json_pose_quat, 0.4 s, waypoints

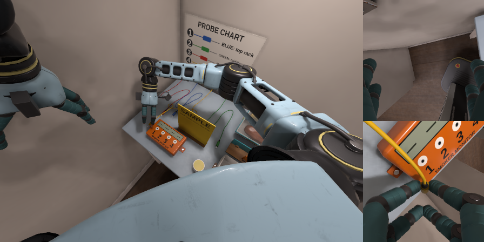R 427 21 83, -48 33 -81, -85 4 52, 6, tips 18 -10 131, 19 13 131, -19 5 130, -19 -6 130. L 325 192 335, 6 42 -90, 30 -87 -39, 112, tips 19 66 131, 19 -66 131, -19 -66 131, -19 66 131. Base. Head -20 60. Camera 117 -23 553, 47 -17 -87, -34 -94 0
{"right": {"position": [0.427, 0.021, 0.083], "rotation": [0.076, 0.624, -0.718, -0.299], "gripper": 0.006, "thumb": [0.018, -0.010, 0.131], "index": [0.019, 0.013, 0.131], "middle": [-0.019, 0.005, 0.130], "ring": [-0.019, -0.006, 0.130]}, "left": {"position": [0.325, 0.192, 0.335], "rotation": [0.209, -0.965, -0.143, -0.065], "gripper": 0.112, "thumb": [0.019, 0.066, 0.131], "index": [0.019, -0.066, 0.131], "middle": [-0.019, -0.066, 0.131], "ring": [-0.019, 0.066, 0.131]}, "base": [0.000, 0.000, 0.000], "head": [-0.351, 1.043]}

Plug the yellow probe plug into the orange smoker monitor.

{"right": {"position": [0.393, 0.014, 0.086], "rotation": [0.144, 0.539, -0.807, -0.195], "gripper": 0.000, "thumb": [0.018, 0.001, 0.126], "index": [0.019, -0.006, 0.122], "middle": [-0.019, -0.009, 0.123], "ring": [-0.019, 0.007, 0.123]}, "left": {"rotation": [0.205, -0.967, -0.140, -0.063]}, "head": [-0.346, 1.042]}
